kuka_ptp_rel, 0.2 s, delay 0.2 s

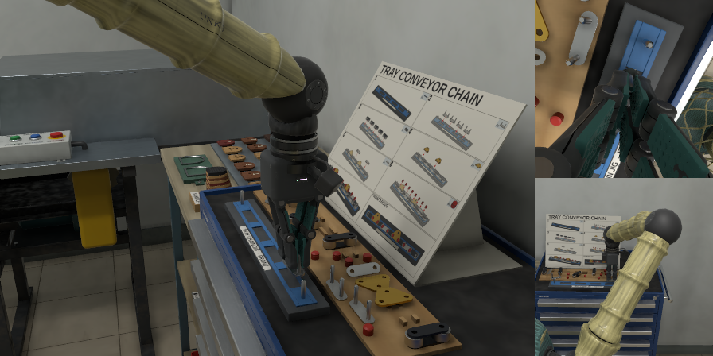R joints 150 27 22 104 -40 -60 110, 719 -250 1026, 0 -1 -100, -98 -18 0, 5. Torso joints 535. Camera 568 -935 1400, 15 92 -35, 99 -17 -1

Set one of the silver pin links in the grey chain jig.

PTP_REL {A1 -0.06, A2 -0.08, A3 -0.10, A4 0.04, A5 -0.08, A6 0.25, A7 0.25}
GRIP(0.0)
